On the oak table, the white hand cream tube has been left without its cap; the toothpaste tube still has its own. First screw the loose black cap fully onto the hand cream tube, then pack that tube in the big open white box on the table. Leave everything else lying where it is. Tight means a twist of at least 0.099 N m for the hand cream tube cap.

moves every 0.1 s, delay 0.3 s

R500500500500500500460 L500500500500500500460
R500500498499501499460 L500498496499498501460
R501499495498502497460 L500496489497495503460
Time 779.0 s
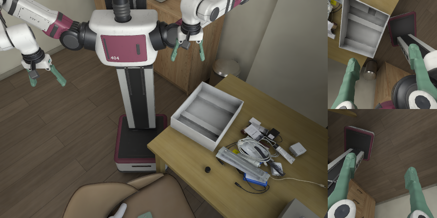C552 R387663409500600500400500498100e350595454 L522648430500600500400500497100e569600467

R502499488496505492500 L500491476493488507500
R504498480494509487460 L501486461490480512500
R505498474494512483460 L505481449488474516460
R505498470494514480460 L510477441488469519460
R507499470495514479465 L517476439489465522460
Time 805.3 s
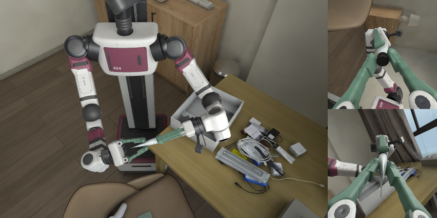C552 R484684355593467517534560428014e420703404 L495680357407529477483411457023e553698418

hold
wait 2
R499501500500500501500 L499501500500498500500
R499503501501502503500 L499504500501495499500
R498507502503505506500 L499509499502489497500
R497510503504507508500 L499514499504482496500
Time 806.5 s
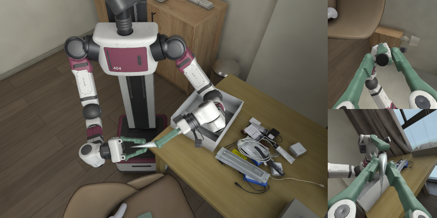C552 R483689356598481503515569429014e417710410 L494688356420539454490416446036e555701425

R500504501502503503500 L500506499503494496476
L500503500501498498500
R500500500
hold
L500499500
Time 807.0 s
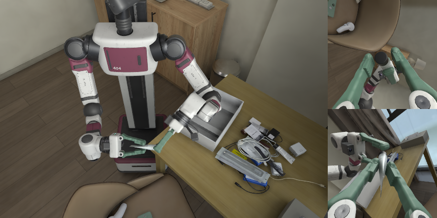C552 R482693357599494491499574433014e415715417 L493694355438553441493422438036e554703425

hold
R500500500
hold
hold
hold
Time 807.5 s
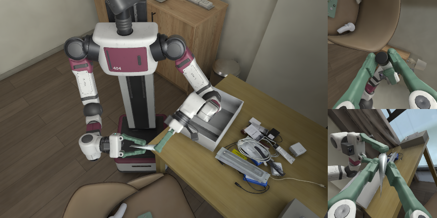C552 R482693357599494491499574433014e415715417 L493694355439553441493422437023e554703425

hold
hold
R500500500500500501532
hold
hold
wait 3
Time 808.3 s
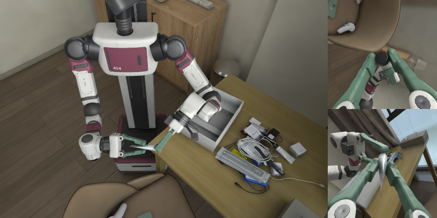C552 R482693357599494491498574433014e415715417 L494694355439553441493422437022e554703425

hold
hold
hold
hold
R496500501 L502500500
